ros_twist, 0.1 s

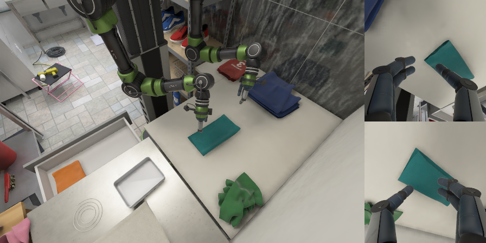R 430 -21 993, 5 8 -100, -63 78 4, 48, tips 0 -33 145, 12 33 146, -12 32 147. L 441 245 1023, 0 -7 -100, 65 -76 5, 40, tips 0 29 145, 12 -28 147, -12 -28 147. Base. Camera 757 -376 1710, -46 33 -82, 61 80 -2

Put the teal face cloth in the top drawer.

right_twist: {linear: {x: 0.027, y: 0.084, z: -0.063}, angular: {x: -0.08, y: 0.09, z: -0.52}}
right_gripper: {position: 0.048}
right_thumb: {thumb_x: 0.000, thumb_y: 0.000, thumb_z: 0.000}
right_index: {index_x: 0.000, index_y: 0.000, index_z: 0.000}
right_middle: {middle_x: 0.000, middle_y: 0.000, middle_z: 0.000}
left_twist: {linear: {x: 0.003, y: 0.001, z: -0.002}, angular: {x: 0.00, y: 0.00, z: 0.00}}
left_gripper: {position: 0.041}
left_thumb: {thumb_x: 0.000, thumb_y: 0.000, thumb_z: 0.000}
left_index: {index_x: 0.000, index_y: 0.000, index_z: 0.000}
left_middle: {middle_x: 0.000, middle_y: 0.000, middle_z: 0.000}
cmd_vel: {linear: {x: 0.000, y: 0.000}, angular: {z: 0.00}}
